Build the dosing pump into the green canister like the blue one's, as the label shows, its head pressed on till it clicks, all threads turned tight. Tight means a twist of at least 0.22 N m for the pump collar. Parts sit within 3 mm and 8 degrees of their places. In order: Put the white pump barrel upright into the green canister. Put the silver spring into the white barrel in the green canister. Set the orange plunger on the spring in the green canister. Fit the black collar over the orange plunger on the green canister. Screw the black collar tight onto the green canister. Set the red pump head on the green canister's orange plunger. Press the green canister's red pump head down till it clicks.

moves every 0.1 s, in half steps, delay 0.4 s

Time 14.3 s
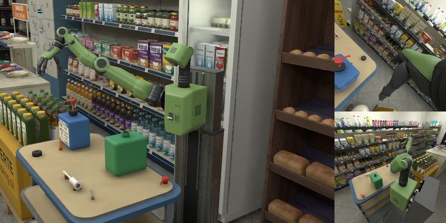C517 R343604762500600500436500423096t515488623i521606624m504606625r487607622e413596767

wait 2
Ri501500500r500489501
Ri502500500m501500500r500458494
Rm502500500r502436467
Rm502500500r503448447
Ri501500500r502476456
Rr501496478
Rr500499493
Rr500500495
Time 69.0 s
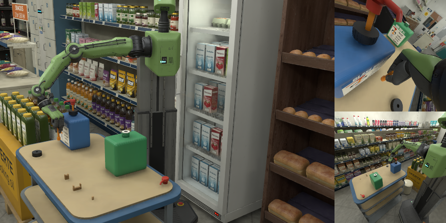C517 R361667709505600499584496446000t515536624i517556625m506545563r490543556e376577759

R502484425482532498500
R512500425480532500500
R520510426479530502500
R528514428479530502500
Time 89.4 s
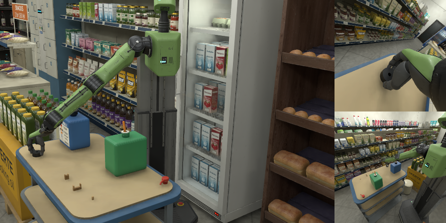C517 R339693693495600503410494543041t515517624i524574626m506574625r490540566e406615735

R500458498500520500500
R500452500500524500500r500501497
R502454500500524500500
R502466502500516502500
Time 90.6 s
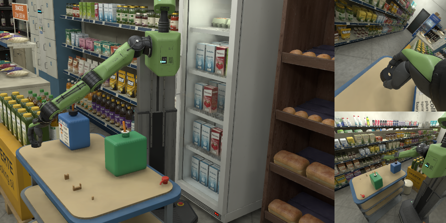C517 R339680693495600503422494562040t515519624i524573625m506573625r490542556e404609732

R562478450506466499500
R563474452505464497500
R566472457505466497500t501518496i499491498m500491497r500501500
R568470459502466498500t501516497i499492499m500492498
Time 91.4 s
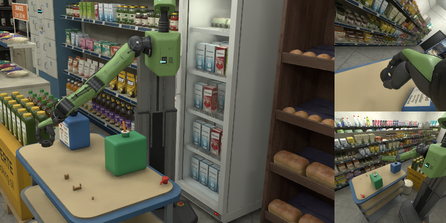C517 R361671676494600508404493525040t515518624i524573625m507573625r490543556e406619738

R571464476500466498500t502523495m500489497
R572464479500466498500
R572464480500466498500t501519496i499491498m500491497
R573464483498464500500t501516497i499492499m500492498r500500499
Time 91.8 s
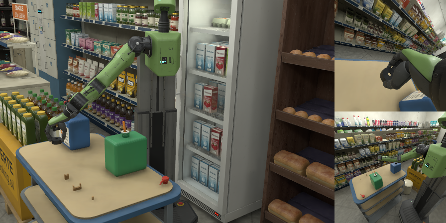C517 R376664669493600507400493499039t515519624i523573625m506573625r490543556e407623741

R573464485498464500500
R574464487498466498500
R576464488498466498500t501517496
R576464488498466498500
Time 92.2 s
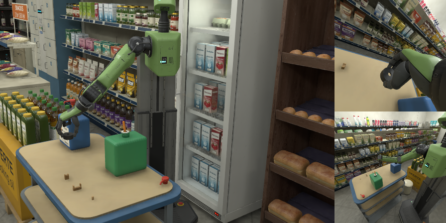C517 R391656665492600504404494473039t515519624i523573625m506573625r490543556e409625743

R576464488498466498500
R576464490498466498500t500516497
R578464490498464498500
R580464490498464498500
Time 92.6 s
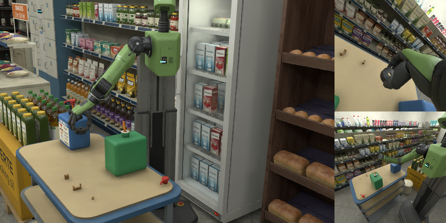C517 R405649663492600502413494451040t515519624i523573626m506573625r490543555e411627742

R580464490498466498500
R579464492498466498500
R579464492496466499500
R579464492496464499500
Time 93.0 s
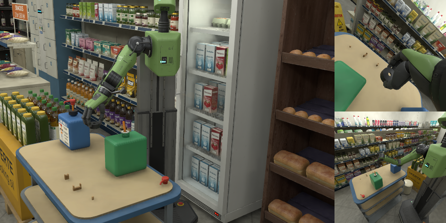C517 R424640660493600498431494428040t515519624i523573626m506573625r490543555e419630739

R575468493498466500500
R565474493500472500500
R552488495502478498500
R538502496502484498500
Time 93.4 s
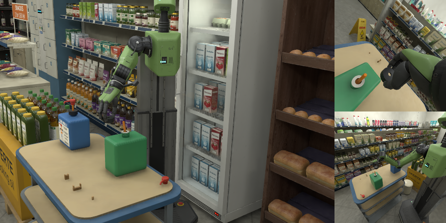C517 R441632659495600494452492413040t515518624i523573626m506573625r490543555e429632735

R523510497502492498500
R511506498502496498500
hold
hold
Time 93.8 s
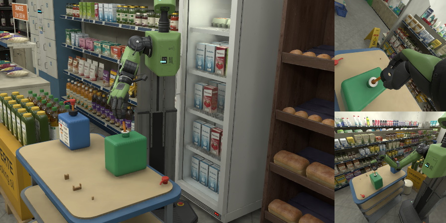C517 R451629658496600494467493406040t515518624i523573626m506573625r490543555e437633732

hold
R500502502
R500508502
R500510500
R498510500
R500512500
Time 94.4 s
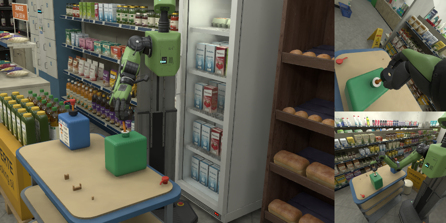C517 R453630657496600495469494405040t515518624i523573626m506573625r490543555e439633732

R500512502
R500512502
R500510500
R500510500
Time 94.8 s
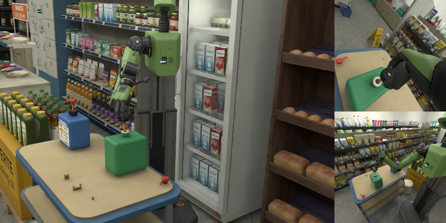C517 R453632657496600495469494405040t515518624i523573626m506573625r490543555e439634733

R500512500
R500512500
R500510500
R500510500
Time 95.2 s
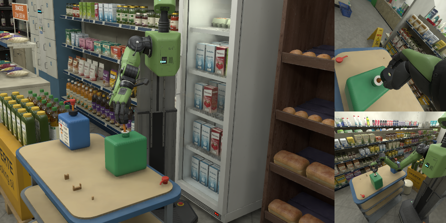C517 R453635657496600495469494405040t515518624i523573626m506573625r490543555e438635735

R502512500
R502512500500498500500
R504510501
R504510501500498500500
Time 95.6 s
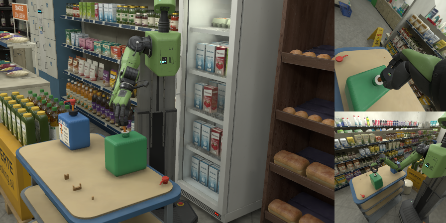C517 R453637657497600495469494405040t515518624i523573626m506573625r490543555e438636736

R506510501500496500500
R506510501
R506510501500498500500
R504510501500498500500
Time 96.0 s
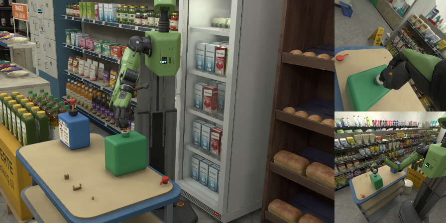C517 R454640657497600495470494405040t515518624i523573626m506573625r490543555e438637737

R504510501500498500500
R504510501500498500500
R504510501500498500500
R502510500
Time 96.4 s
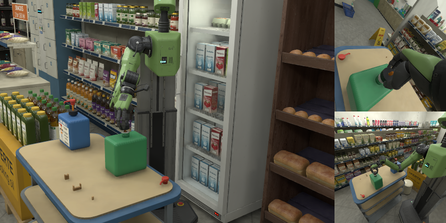C517 R455642658497600495473495404040t515518624i523573626m506573625r490543555e439638739

R500512500
R500512500
R502510500500498500500
R502514500t502518497i499491498m500490497
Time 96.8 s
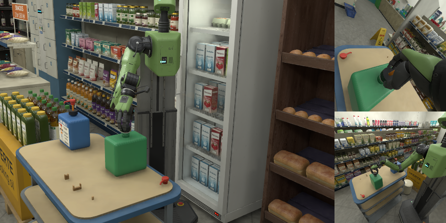C517 R455644658497600495474495404040t515518624i523573626m506573625r490543555e439639740

R500500498500500500500t503521496i499489498m500488496
R500498500t503522496
Rt503523495
Rt502523495
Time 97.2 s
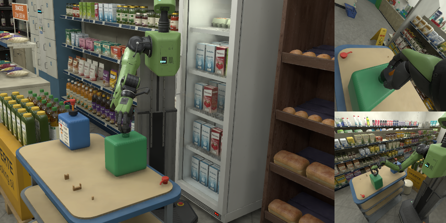C517 R455646658497600495475494403039t514519624i523573626m506574626r490543555e439640741

hold
hold
Rt502519496i499491498m500490497
Rt501516497i499492498m500492497
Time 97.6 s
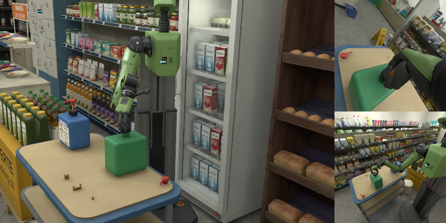C517 R456645658497600495475494403039t515519624i524573626m506573625r490543555e439640740

R498504500502500500500t501518496i499491498m500491497
R497504497t501517497i499492498
R498504498t501518496i499491498
R500504498500498500500t502521496i499490498m500490497
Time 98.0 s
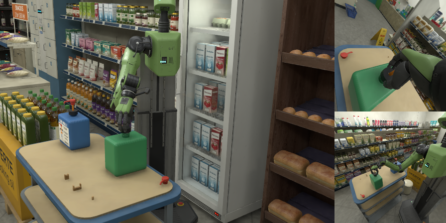C517 R455645658497600495475494403039t515519624i524573625m506573625r490543555e439640740

Rt502523495i499489498m500489497
R502504500
hold
R502504502i498489498
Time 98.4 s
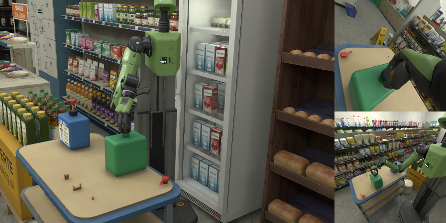C517 R455646658496600496475495403039t515519624i524573625m506573625r490543555e439640740

hold
R499504504
hold
R496502501
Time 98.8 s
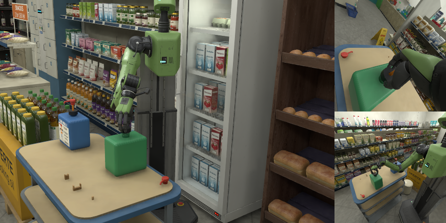C517 R456646658497600496475495403039t515519624i524573625m506574625r490543555e439640740

Rt502516497i499492498m500491497
R496498499500502500500
hold
R498500498i499492499m500492498
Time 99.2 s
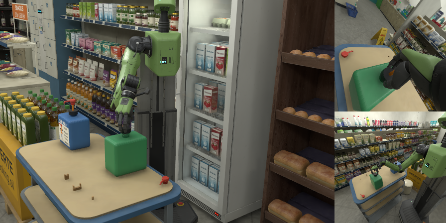C517 R455646658496600496475495403039t515519624i523573625m506574625r490543555e439640741

hold
R503500497
R502500498500498500500
R502500500
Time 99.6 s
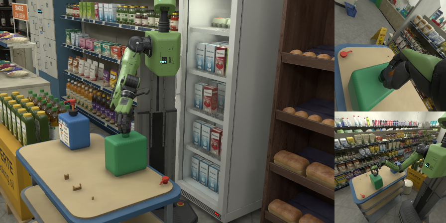C517 R455646658496600496474495404039t516519624i523573625m506573625r490543555e439640741

hold
Rt500516497
hold
hold
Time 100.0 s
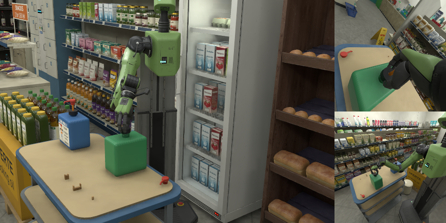C517 R455646658496600496475495403040t516519624i523573626m506573625r490543555e439640740

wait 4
R502502500
R502506502
R500510502
R500510500
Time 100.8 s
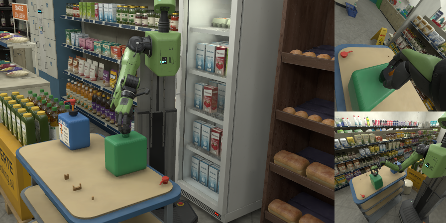C517 R455646658496600496475495403040t516519624i523573626m506574625r490543555e439640740

R500510500t499518496i499491498m500491497
Rt499521496i499490498m500490497
Rt500523495i499489498m500489497
R500500500500500500500
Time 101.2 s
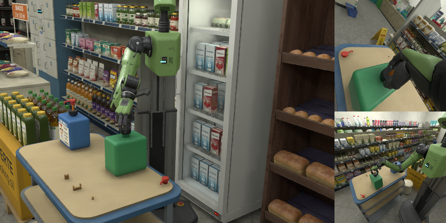C517 R456647658496600495475495403039t516519624i523573626m506573625r490543555e439640741

hold
R498502500
hold
hold
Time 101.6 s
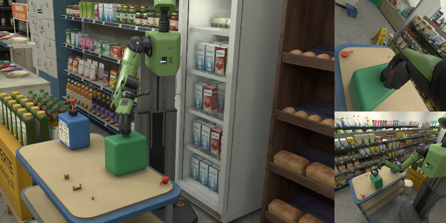C517 R456647658497600495475494403039t515519624i524573626m507573625r490543555e439640741

hold
R497502495502500500500t500514498i499493499m500493499
R496502491t500502500i500499500m500499500
R496504489t500499500i500502500m500502500
R497504487t500499500i500504500m500504500
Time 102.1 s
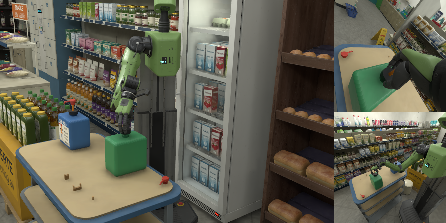C517 R456647658497600495475494403039t515519624i524573626m507573625r490543555e439640741

R501504484t500499500i500505500m500505500
R508502483498498500500t499499500i500508500m500507500r500499502
R513502478498494500500t500492499i500514500m500514500r500499505
R516502473498494500500t501484499i500521500m500520500r500499506
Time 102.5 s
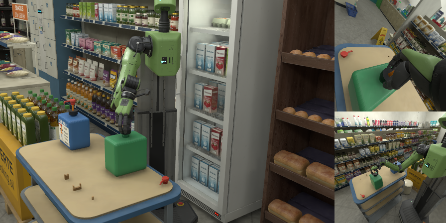C517 R455647657496600496475495403044t516514625i524573626m507573625r490543555e439640740

R514502470498496498500t502477496i500524498m500525500r500499505
R511500470498496498500t502480495i500517498r500499505
R504500472t501491498r500499504
R500498473t500502501r500499504
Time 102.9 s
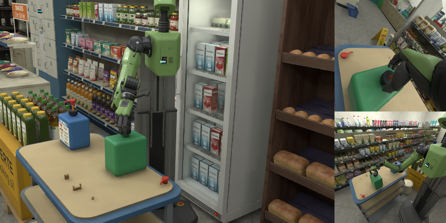C517 R456648654497600496477495403062t513505624i524582626m507581625r490542557e441639739

R493500474500502500500m499501500
R489500473498504500500t499506502
R483500474498506500500t497508503
R476502477500506500500t493508503
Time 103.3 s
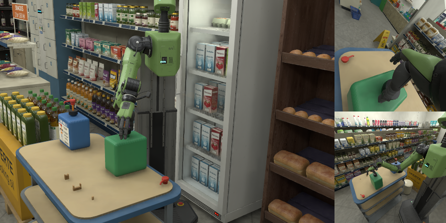C517 R459648647498600495479495402096t516482621i524606624m507606625r490541564e444636734

R472502480500508500500t490508502
R470502486500508500500t486507502
R469502493500506502500t483505501
R467504499500506502500t480501499
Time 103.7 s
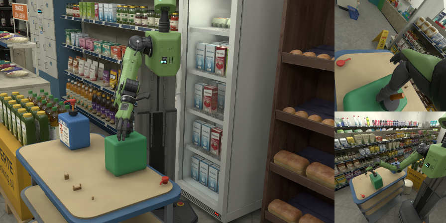C517 R457648642498600495476495403096t524484622i524606624m506607625r490540566e444634731

R470506506500508502500t483496497
R478502510500508500500t490493497
R483498513500508500500t502494499
R485500515500508500500t508496500
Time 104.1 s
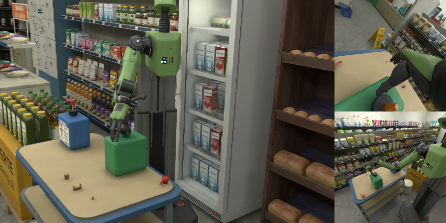C517 R450648639498600495469495405095t518496626i524606624m506607625r490540566e440632730

R488500518500506500500t509498500
R491500523500504500500t507498500
R497500524t506496499
R503500525t505494499
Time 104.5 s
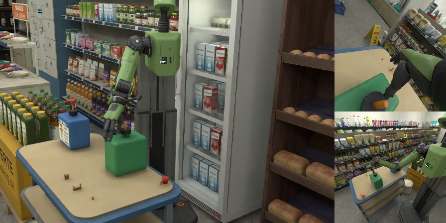C517 R445648641498600495463495407096t507490623i524606624m506607625r490540566e437632732

R510498522t505493498
R514498521500498500500t506492498
R519500516500496500500t507493498
R524498511500494500500t508494498
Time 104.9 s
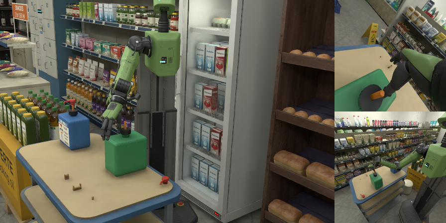C517 R443648645498600495460495408096t513492624i524606624m506607625r490540566e435634735

R527498506500492500500t509498499
R528500502500492500500t509501501
R528500496500492500500t510505502
R526500491500490500500t508507503
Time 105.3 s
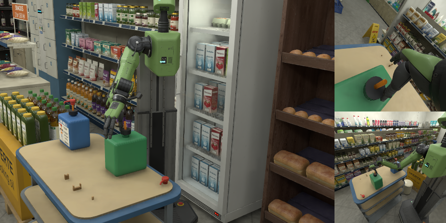C517 R446649649497600495463495407096t511484621i524606624m506607625r490540566e436636737

R524500485500490500500t506509504
R520500482500492500500t504510504
R517500479500494500500t502511504
R513502476500494500500t498511504
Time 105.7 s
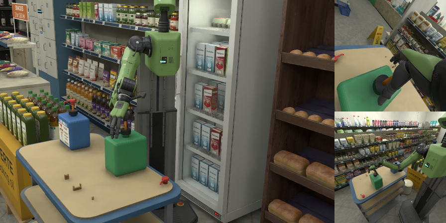C517 R452648650498600495470495405096t518480620i524606624m506607625r490540566e440637737

R507502475498496500500
R503500474t495508502
R497502475t492506501
R493502476t490504500
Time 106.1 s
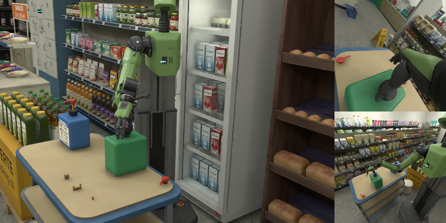C517 R457648647498600496476495403096t524485622i524606624m506607625r490540566e443636734

R488500479500502500500t490502500
R483500484500504500500t490500499
R476500487500504502500t489498499
R473500490500506502500t490496498
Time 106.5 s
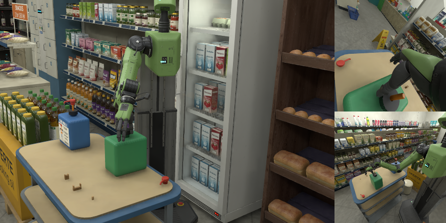C517 R457649642499600495477495403096t522492624i524606624m506607625r490540566e444634731

R474500497500508500500t490494497
R475500503500508500500t493492497
R476500507500508502500t496492496
R477498511500508500500t496492496
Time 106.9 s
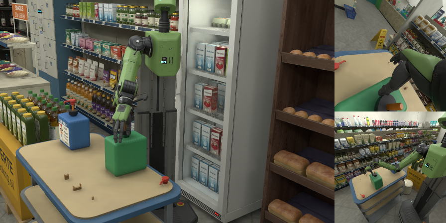C517 R454649638498600495474495404096t518495625i524606624m506607625r490540566e443632730

R478498516500508500500t497493497
R479498520500508500500t498494498
R485500523502508500500t501496499
R491498523502506500500t501498500
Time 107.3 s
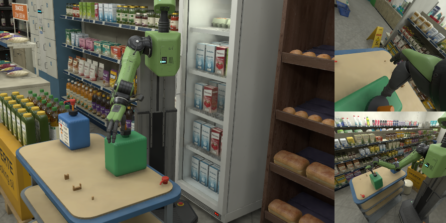C517 R448649638498600495468495406096t511493623i524606624m506607625r490540566e440632730

R497498522500504500500t503499501
R499500522t504499501
R506500522t502499500
R510500521500498500500
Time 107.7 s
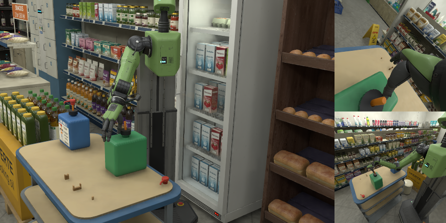C517 R444649643498600496461495408096t509489621i524606624m506607625r490540566e436633733

Rt501497499
hold
Rt501497499
R500500500
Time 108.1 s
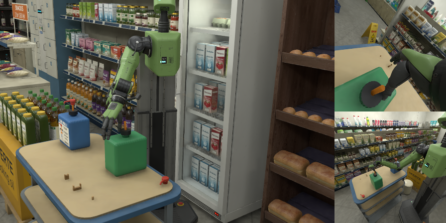C517 R444649647498600495460495408096t509490622i524606624m506607625r490540566e435635736

R502500502t502497500
R509498506500498500500
R518498510500494500500
R525498509500492500500
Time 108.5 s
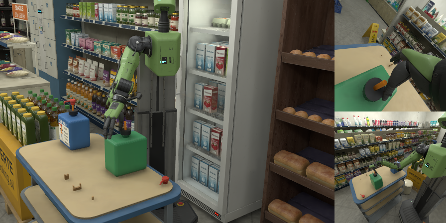C517 R445649648498600495461495408096t508489621i524606624m506607625r490540566e435635736

R526498503500492500500t504499500
R527500500500490500500
R528500494500490500500t505502501
R527502489500490500500t507503502
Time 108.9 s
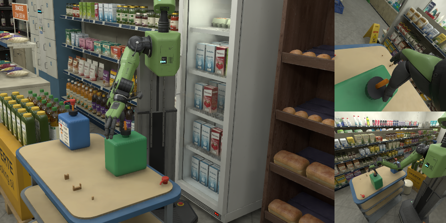C517 R447649649498600495464495407096t506488621i524606624m506607625r490540566e436637737

R524502483500492500500t507505503
R517500477500494500500t505508504
R511500476498494500500t504511505
R507502475498494500500t501514505
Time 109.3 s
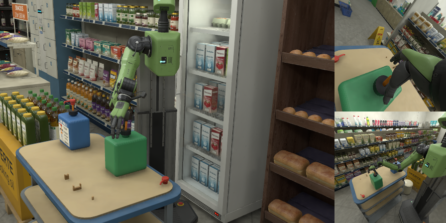C517 R453648650498600495471495404096t504484619i524606624m506607625r490540566e440637736

R502502472t500515506
R496502471t499515505
R492502472t496515504
R487502477500500500500
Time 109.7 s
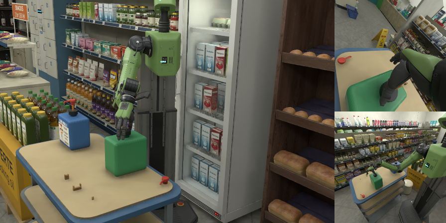C517 R457648647499600495476495403096t512480619i524606624m506607625r490540566e443636735

R483502482500502502500
R479502485500504502500t493502500
R476502489500506500500t494498499
R473500494500508500500t496495498
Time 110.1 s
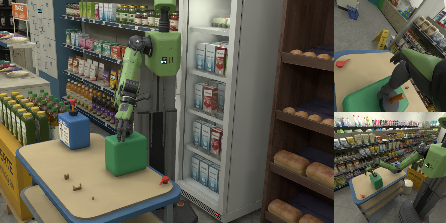C517 R457648641499600495477495403096t520493625i524606624m506607625r490540566e445633731

R474500499498508500500t498494498
R474500505498508500500t498493497
R476500509500508502500t498494497
R477500513500508500500t498494497
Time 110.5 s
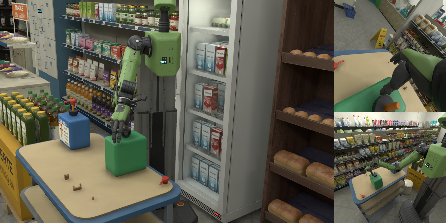C517 R453649638499600496472495404094t515497625i524606624m506607625r490540566e443632729

R478500518500508500500t497495498
R483498523500508500500t498498500
R489498524500506500500t500500501
R495498523500504500500t502501501
